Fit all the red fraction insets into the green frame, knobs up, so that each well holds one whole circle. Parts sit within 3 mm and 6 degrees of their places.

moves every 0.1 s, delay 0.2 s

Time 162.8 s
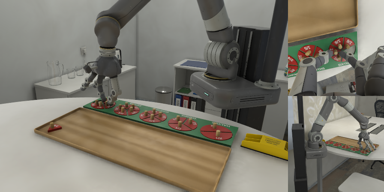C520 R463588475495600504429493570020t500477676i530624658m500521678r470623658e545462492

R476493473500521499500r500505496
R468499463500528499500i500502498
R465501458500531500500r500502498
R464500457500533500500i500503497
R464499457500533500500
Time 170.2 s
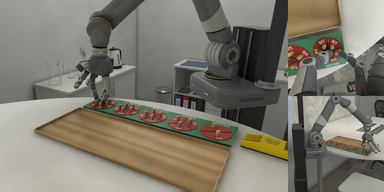C520 R454590483493600506428491569020t500477676i530623659m500520679r470623658e539465492

R500463500i500504497r500503497
R500456500
R500456501i500503498
R500461500
R500471500
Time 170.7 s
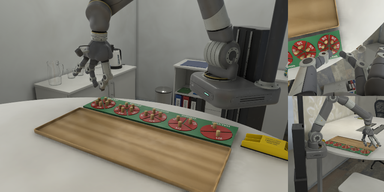C520 R454574483492600506428491569020t500477676i530624658m500520679r470622659e546461495

R500483500
R499493500
hold
hold
hold
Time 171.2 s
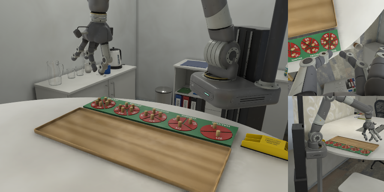C520 R454560483493600506428491569020t500477676i530624658m500520679r470622659e550459497

hold
hold
hold
hold
hold
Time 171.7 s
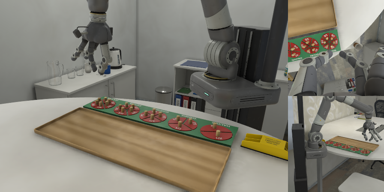C520 R454560483493600506428491569020t500477676i530624658m500520679r470622659e550459497

hold
hold
hold
hold
hold
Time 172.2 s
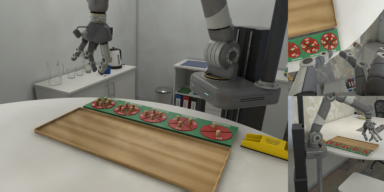C520 R454560483493600506428491569020t500477676i530624658m500520679r470622659e550459497

done
